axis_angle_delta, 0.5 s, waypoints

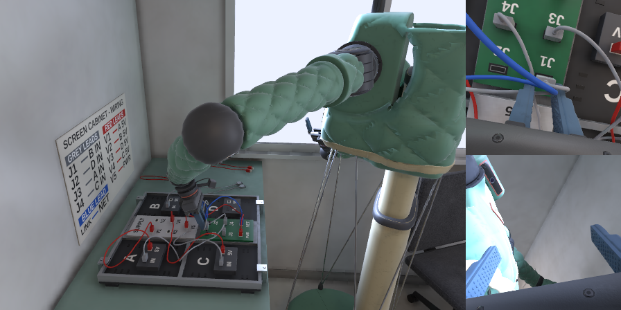R 244 -188 1178, 20 47 86, 98 -15 -14, 110. L 451 463 953, -31 -15 -94, -43 90 0, 21. Base. Camera -108 1272 1664, 44 -80 -41, -88 -48 1

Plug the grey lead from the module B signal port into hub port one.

right position: 0.0 0.0 0.0; rotation: 0.95 0.31 -0.03 0.1
left position: -0.3 0.1 0.0; rotation: 0.28 0.87 0.40 0.5; gripper: 0.0
base: 0.0 0.0 0.1
